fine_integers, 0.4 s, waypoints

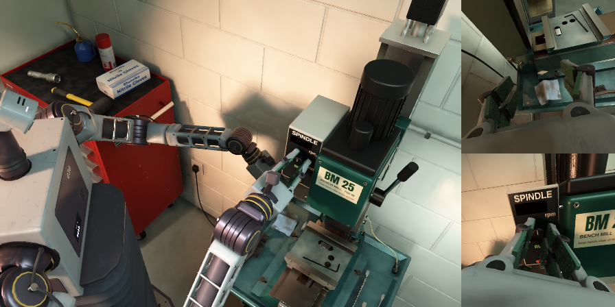R 648 -50 1353, 71 70 -1, 64 -65 -41, 23. L 716 168 980, 60 -48 -64, -62 -78 0, 87. Camera 402 -612 1992, 11 69 -71, 99 -16 1
64808,-5019,135254,-17717,-3202,-14756,2329,71631,16762,98048,24717,-8611,11531,8660

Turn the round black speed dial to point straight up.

64193,-5069,135268,-17618,-3216,-14718,4278,71637,16866,97982,24716,-8609,11530,8658
